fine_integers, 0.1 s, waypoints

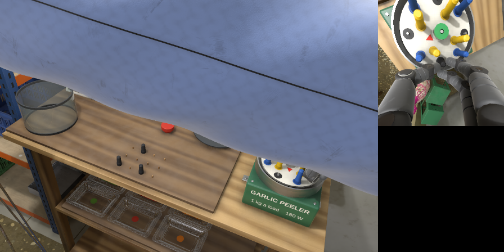R 793 -558 153, 23 11 -97, 97 -10 22, 0, tips 0 -12 174, 15 20 179, -15 2 173. Camera 114 -702 752, 57 53 -63, 72 -69 7
79341,-55753,15310,22379,20565,3725,41,0,-1209,17404,1517,1995,17897,-1517,168,17274

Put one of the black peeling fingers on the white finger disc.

79088,-55333,17810,22381,20570,3736,1931,0,-2189,17620,1517,2186,17775,-1517,1968,17735
